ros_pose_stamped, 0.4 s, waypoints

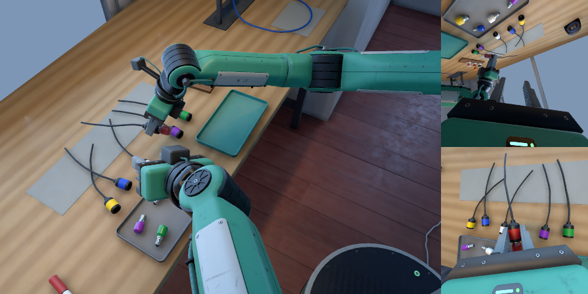R 808 -77 909, 40 16 -90, 6 -99 -15, 25. L 687 119 1077, 74 -44 -51, 65 66 37, 40. Camera 457 411 1578, 20 -57 -80, -95 -33 0
right_pose: {position: {x: 0.8082, y: -0.0772, z: 0.9089}, orientation: {x: -0.976, y: -0.014, z: -0.204, w: 0.078}}
right_gripper: {position: 0.0246}
left_pose: {position: {x: 0.6870, y: 0.1190, z: 1.0774}, orientation: {x: 0.412, y: 0.766, z: -0.024, w: 0.493}}
left_gripper: {position: 0.0396}

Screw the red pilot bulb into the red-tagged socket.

right_pose: {position: {x: 0.8094, y: -0.0886, z: 0.8414}, orientation: {x: -0.971, y: -0.093, z: -0.220, w: 0.019}}
right_gripper: {position: 0.0135}
left_pose: {position: {x: 0.6869, y: 0.1189, z: 1.0771}, orientation: {x: 0.411, y: 0.767, z: -0.026, w: 0.492}}
